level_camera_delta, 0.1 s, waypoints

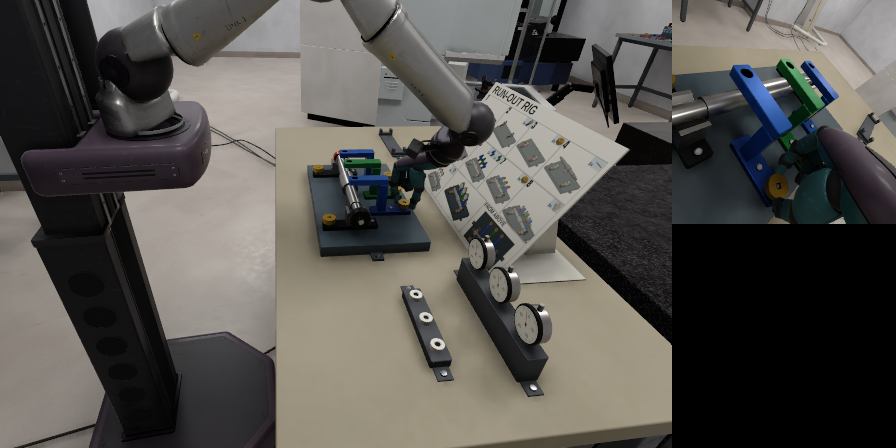R 169 419 743, -1 100 -1, -54 0 84, 9, tips 8 29 124, 22 63 125, 7 44 76, -9 40 68, -21 39 61. Base. Camera 1331, 2 55 84, 100 -4 0

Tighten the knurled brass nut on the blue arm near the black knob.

R500500499500500499491t511518494i496483494m500500499r500500499l500500500 B500500499
